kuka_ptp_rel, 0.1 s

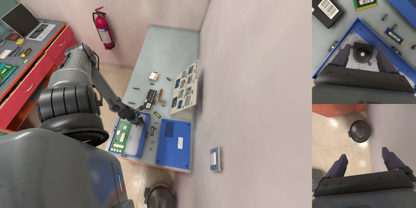R joints -34 60 -43 135 -6 -65 -167, 114 -223 160, 12 4 -99, 87 -49 9, 94. L joints -12 74 -69 105 14 -28 -103, 179 414 56, 35 0 -94, -1 -100 0, 72. Torso joints 648. Base. Head 70 63. Camera 181 60 961, 15 43 -89, 94 -33 0

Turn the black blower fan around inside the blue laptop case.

L: PTP_REL {A1 0.27, A2 -1.00, A3 0.06, A4 -1.45, A5 -0.71, A6 0.60, A7 0.10}
